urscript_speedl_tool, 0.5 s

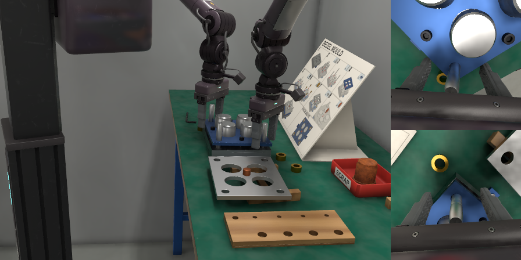R 200 437 1082, 0 100 -2, -62 -1 -79, 74. L 61 439 1228, -1 100 0, -61 0 -80, 75. Base. Camera 488, 1 36 93, 100 -4 0

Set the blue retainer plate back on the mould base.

speedl(in_tool([0.000, 0.001, 0.017, 0.00, 0.00, 0.00]), a=5) # right
rq_move(95) # right
speedl(in_tool([-0.001, 0.002, 0.016, 0.00, 0.00, 0.00]), a=5) # left
rq_move(95) # left
set_base([0.000, 0.000, 0.000])
